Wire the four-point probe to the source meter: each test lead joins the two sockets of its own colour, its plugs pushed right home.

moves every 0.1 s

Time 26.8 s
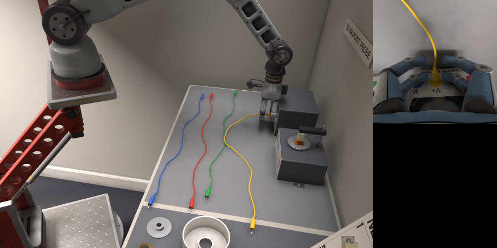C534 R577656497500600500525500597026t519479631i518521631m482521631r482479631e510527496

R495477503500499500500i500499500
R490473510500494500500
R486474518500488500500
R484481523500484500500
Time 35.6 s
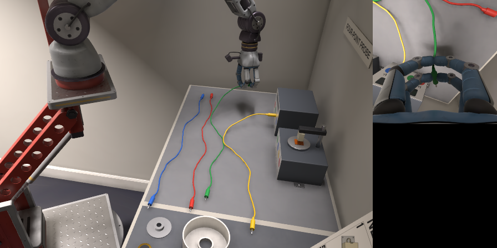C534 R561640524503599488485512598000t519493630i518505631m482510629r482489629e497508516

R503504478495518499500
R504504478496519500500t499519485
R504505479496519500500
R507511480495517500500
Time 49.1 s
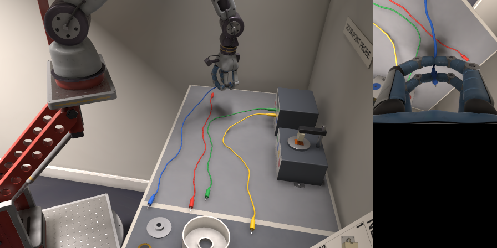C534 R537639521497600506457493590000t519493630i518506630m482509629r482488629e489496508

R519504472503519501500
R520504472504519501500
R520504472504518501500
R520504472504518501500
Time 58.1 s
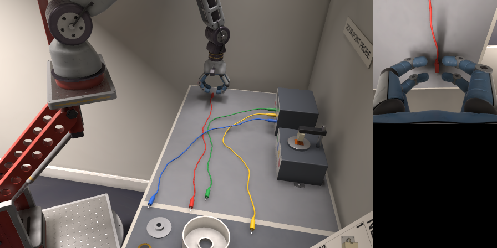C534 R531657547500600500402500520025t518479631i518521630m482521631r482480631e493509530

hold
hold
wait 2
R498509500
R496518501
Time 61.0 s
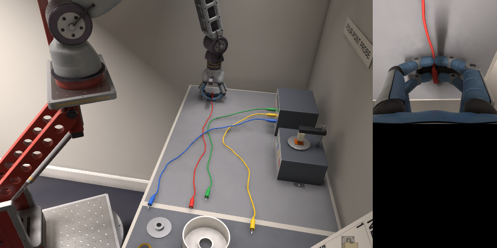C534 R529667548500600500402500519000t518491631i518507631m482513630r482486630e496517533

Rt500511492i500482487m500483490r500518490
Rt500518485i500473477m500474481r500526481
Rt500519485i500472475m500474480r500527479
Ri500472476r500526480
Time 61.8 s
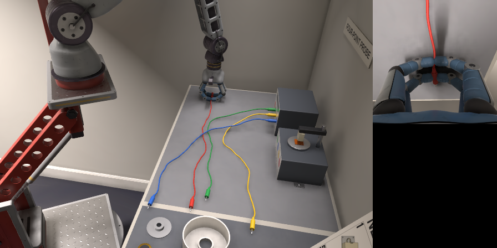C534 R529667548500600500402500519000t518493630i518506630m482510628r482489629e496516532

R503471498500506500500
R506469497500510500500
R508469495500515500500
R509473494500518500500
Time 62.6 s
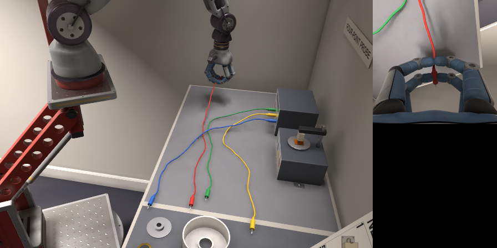C534 R535644544500600500416500554000t518493630i518506630m482510628r482489629e488501524

R512485491499518499500
R512489490498518499500
R513494490498518499500
R514497489498518498500
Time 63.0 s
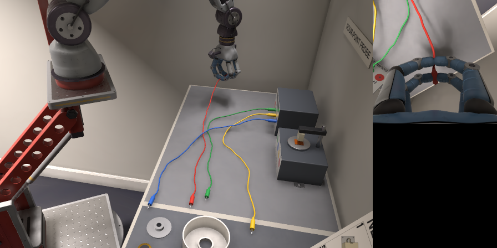C534 R541638539502600498436502577000t518493630i518506630m482510628r482489629e488499521

R515500488497518498500
R515502487497518498500
R516504487496518497500
R516504487496518498500
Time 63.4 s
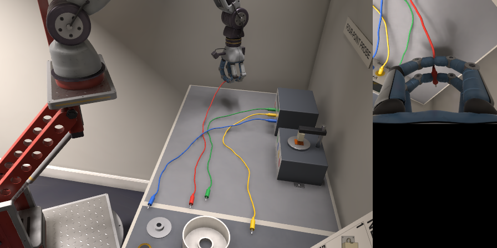C534 R547639534504600493459508591000t518493630i518506630m482510628r482489629e491501520

R516503488496518498500m500474481
R516503487496518498500i500472476
R515504487496518499500
R516504487497518499500
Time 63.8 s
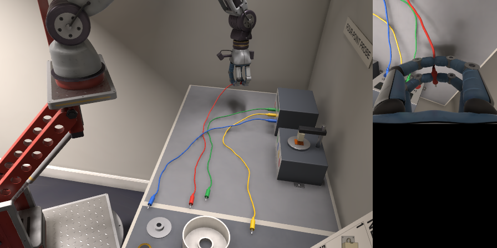C534 R553640529503599487482513597000t518493630i518506630m482510629r482489629e494506519

R516504488497518499500r500527480
R516504488496518499500t501519485
R517506487495518500500
R518509487495517500500
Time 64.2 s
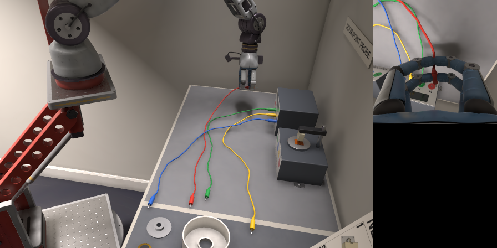C534 R560642524500598482508518598000t518493630i518506630m482510629r482489629e499512517

R519518490495513500500i500471476
R519525492495508501500
R517526495496504501500
R513521497i500471475
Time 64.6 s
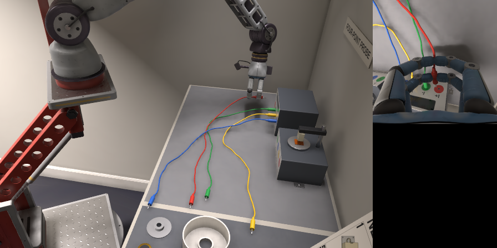C534 R568650519495597475524525594000t518493631i518506631m482510629r482489629e506525518

R508515499499500500500
R505510499
R503505499
R502503499
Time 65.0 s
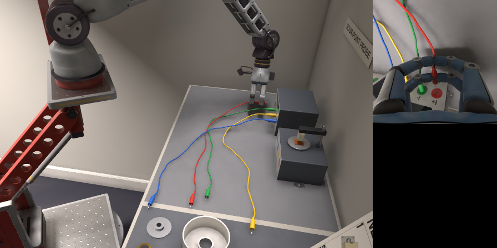C534 R571656518494596474525527593000t518493631i518506631m482510629r482489629e508531518

hold
hold
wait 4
R501500500
hold
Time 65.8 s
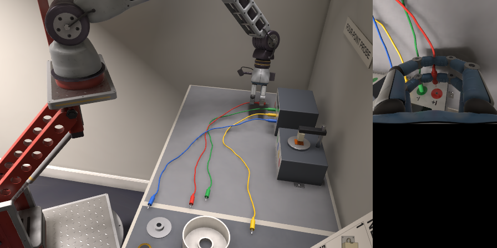C534 R572656518495596474524527593000t519493631i518506631m482510629r482489629e508531518

hold
R505500499
R511501498500501500500
R512501498
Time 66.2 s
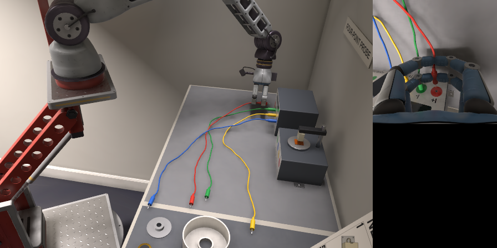C534 R574656518494596474525527593000t519493630i518506631m482510629r482489629e509533517

R510501498
R509499498
R508500498
R507500499
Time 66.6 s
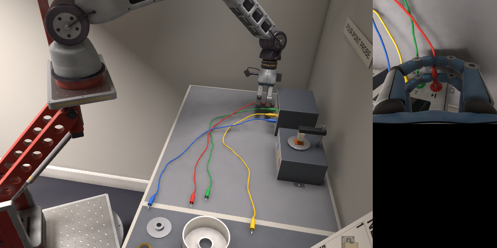C534 R578657517494596474525527593000t519493630i518506631m482510629r482489629e510536517

R508500499
R510499498
R510499498
R510498498
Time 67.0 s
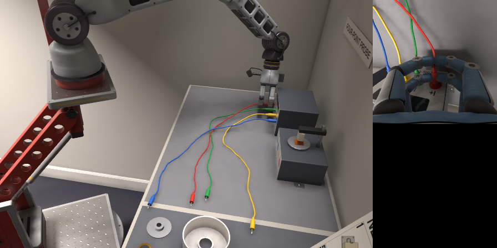C534 R580657517494596474525527593000t519493631i518506631m482510629r482489629e511539516

R511499498
R510499498
R507499498
hold
hold
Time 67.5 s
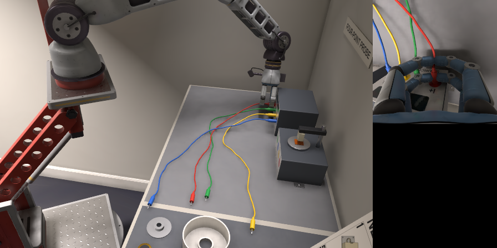C534 R581657517494596474525527593000t519493631i518506631m482509629r482489629e511540516

R503499499
R499499500
R498499500m500474480
hold
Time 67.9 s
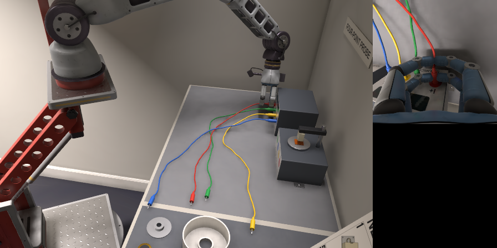C534 R581656517495596474525526593000t519493631i518506631m482510629r482489629e511538516

hold
R502500499
R505500498
hold
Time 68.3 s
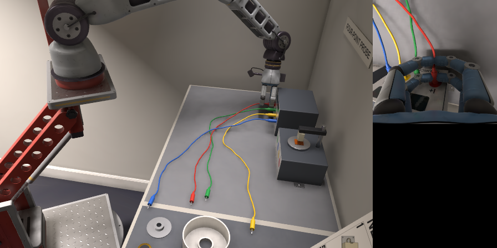C534 R581656517494596474525527593000t519493631i518506631m482509629r482489629e511539516

hold
R503500499i500471475r500527480
R501499500t500512490i500480483m500482487r500520487
Rt500498497i500498495m500497497r500504497
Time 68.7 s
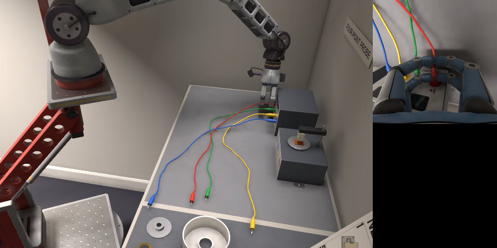C534 R581656517495596474525527593000t519492630i518506631m482510629r482489629e511539516

Rt500488500i500513499m500509501r500492501
R501500499t499486501i500516500m500511501r500490501
Ri500516502m500512502r500490502
Rt500496500i500507501m500506501r500495501
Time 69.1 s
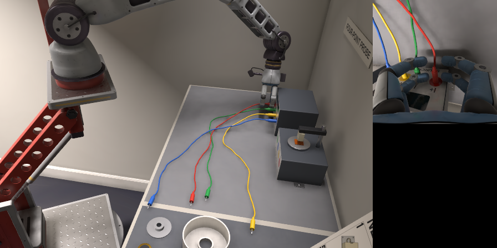C534 R581656516495596474525527593026t518479631i518521630m482521630r482479631e511539516

R499498501i500501500m500501500r500499500
R498488503t500501500i500499500m500499500
R495476502501502500500
R486471489503506499500
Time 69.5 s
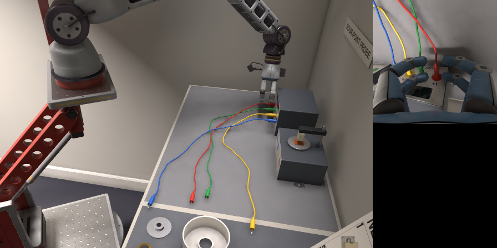C534 R580650517494597475527525593025t518479631i518521630m482521630r482479630e510534516

R477474473505511499500
R472481461506515499500
R472487455506517498500
R472491453506518498500
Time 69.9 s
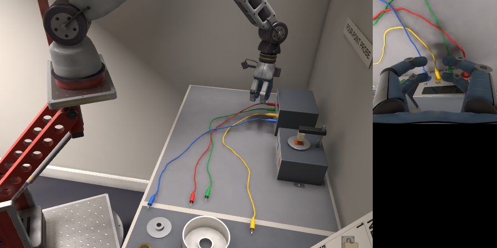C534 R570643503493598484545518588025t518480631i518521630m482521630r482479630e505517505

R474493455505519498500
R476496458504519498500
R478497460503519498500
R479499461502519499500
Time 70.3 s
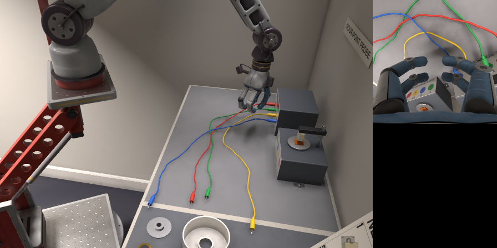C534 R558640483493599493571510570025t518480631i518521630m482521630r482479630e500508491

R480500462501520499500
R481500463501520499500
R481499463501519498500
R481500463501519498500
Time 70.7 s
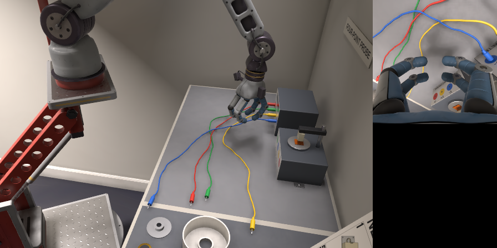C534 R550640467494600497588507547025t518480631i518521630m482521630r482479630e496504480

R480500463500519499500
R481501463500520499500
R480501462500520498500
R477502459500519498500
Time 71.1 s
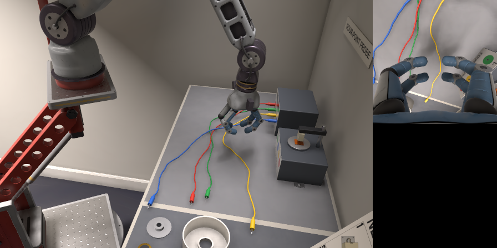C534 R542641451496600499598505520025t518480631i518521630m482521630r482479630e492502469

R475503456500519498500
R473504453500518498500
R472505452500517498500
R470508452500515499500
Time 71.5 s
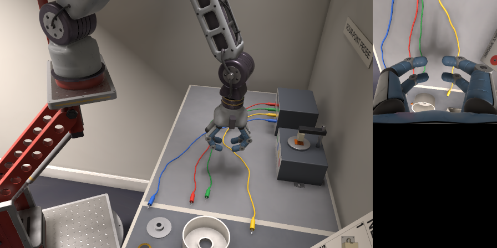C534 R530643431498600500600502494025t518480631i518521630m482521630r482479630e486501456

R471510453500514499500
R474515458500512499500
R479520466499510499500
R487524478499506500500
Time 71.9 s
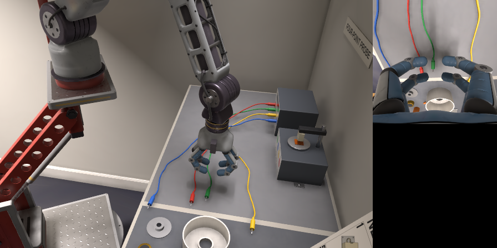C534 R520650414500600500597500477025t518480631i518521630m482521630r482479630e481505443

R493522489499503500500
R497517496
R499511499
R501506500
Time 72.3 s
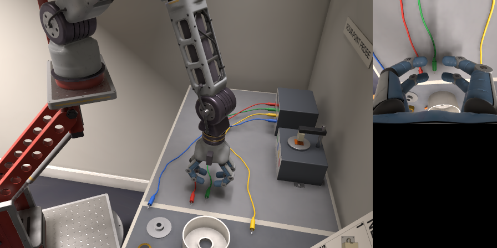C534 R519656412500600500597500476025t518480631i518521630m482521630r482479630e483510439

R501503500
R500502500
hold
hold
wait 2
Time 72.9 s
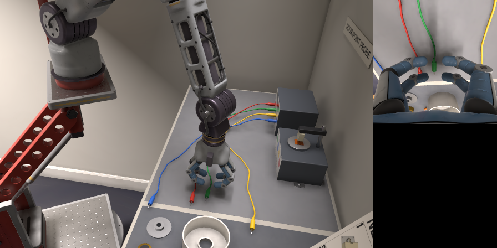C534 R519657412500600500597500476025t518480631i518521630m482521630r482479630e483511439

R499510501500501500500
R499520501500502500500
R500522500
R500518500
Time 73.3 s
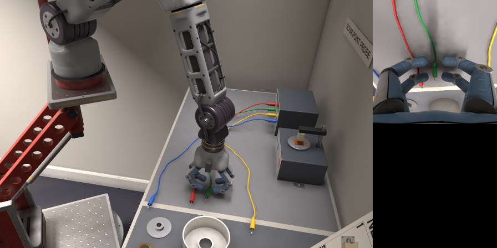C534 R519663413500600500597500474025t518480631i518521630m482521630r482479630e486516437

R500514500
R500510500
R500505500
hold
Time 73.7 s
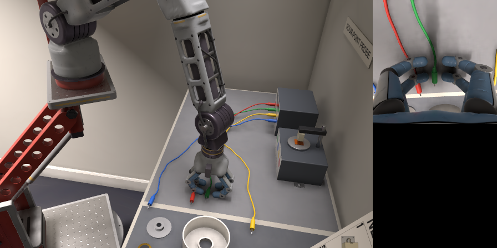C534 R519667413500600500597500474025t518480630i518520630m482520630r482479630e487519436

Ri500500501
Rr500500501
Rt500501501i500499501m500499501r500501501
Rt500504501i500496501m500496501r500504501
hold
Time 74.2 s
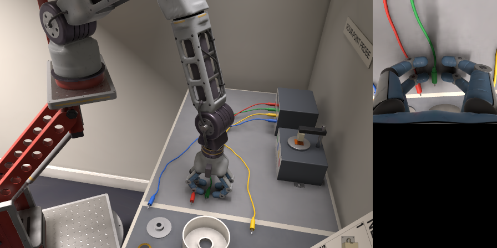C534 R519667412500600500597500474022t518481630i518519630m482519630r482480630e487519436

Rt500504500i500495500m500495500r500505500
Rt500503500i500495500m500495500r500505500
Ri500495500m500495500r500505500
R499503500t500502501i500496501m500496501r500504501
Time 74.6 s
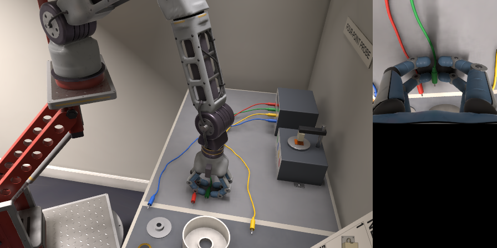C534 R519667412500600500597500474013t518485630i518514630m482514630r482485630e487519436

Rt500503501i500496501m500496501r500504501
Ri500496501m500501501r500500501
Rt500504500i500495500m500501500r500499500
Rt500504500i500495500
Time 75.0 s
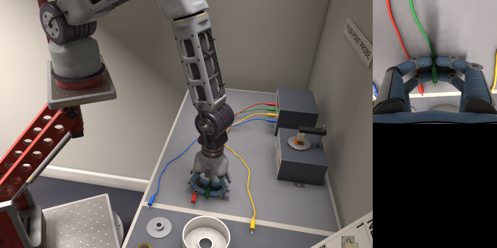C534 R519667412500600500597500474003t518489630i518509630m482512630r482487630e487519436

Rt500504500i500495500
Rt500504500
Ri500495500
Rt500502498i500495497m500495498r500505498
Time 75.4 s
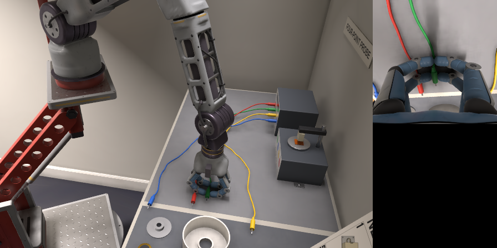C534 R519667412500600500597500474000t518491631i518507631m482513630r482486630e487519436

Rt500510493i500484489m500484490r500516490
Rt500516487i500475480m500475482r500525482
Rt500518486i500473477m500474480r500527480
Ri500473478
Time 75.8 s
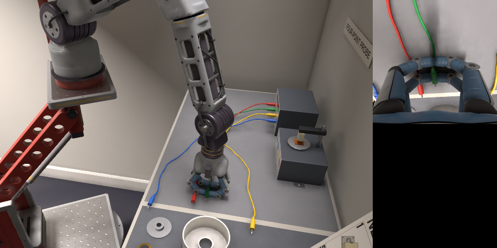C534 R519667412500600500597500474000t518493629i518505629m482509628r482488628e487519436

hold
Rm500475482
hold
hold
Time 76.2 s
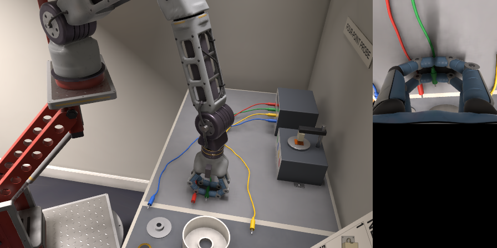C534 R519667412500600500597500474000t518493629i518505629m482509628r482488628e487519436

R500491500
R501480501500498499500
R503472504500494499500t500517487
R506470507500489500500
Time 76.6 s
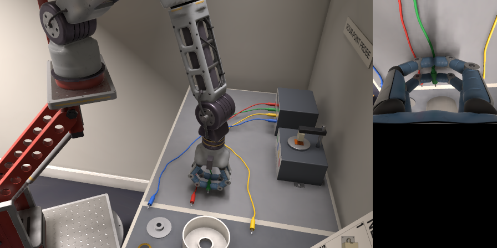C534 R520659413500600500598499480000t518493629i518505629m482509628r482488628e485513439

R508472510501485500500
R509475511501482500500
R510478512500481500500
R511479513500481500500
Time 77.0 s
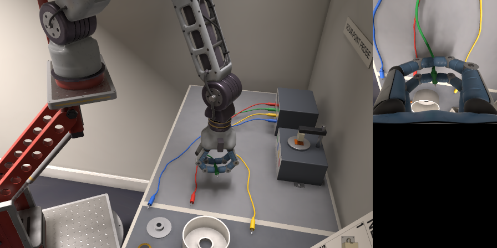C534 R524648418501600500600500506000t518494628i518504628m482509628r482488628e483505445

R511482514500482501500i500475479m500475481r500527482
R512485515500482500500
R513489518500481500500
R514493520500481500500
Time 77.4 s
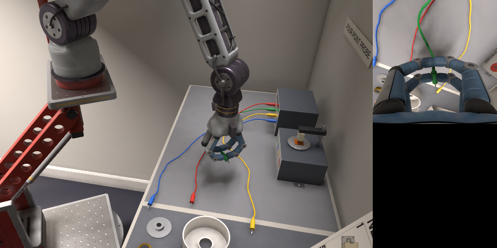C534 R529642425500600500594500533000t518494629i518504628m482509628r482488629e483501451

R515497522500481500500r500527481
R515499523501481500500
R516502525501482500500
R517504526500482500500
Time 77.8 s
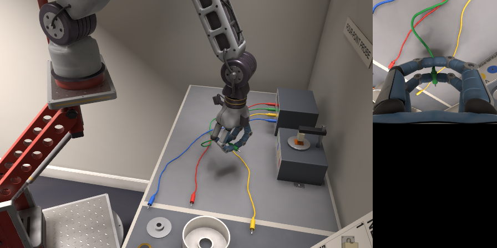C534 R535643436500600500582500557000t518494628i518504628m482509628r482488628e487501457

R517504527500481500500
R517504526500481500500
R517504526500482500500
R517504526500482500500
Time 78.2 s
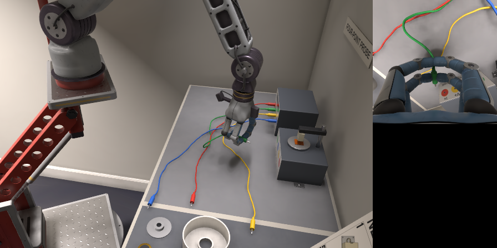C534 R542644447500600500563500578000t518494628i518504628m482509628r482488628e491503464

R516504527501481500500
R517505526501481499500
R517505526500481499500
R518506525500482500500
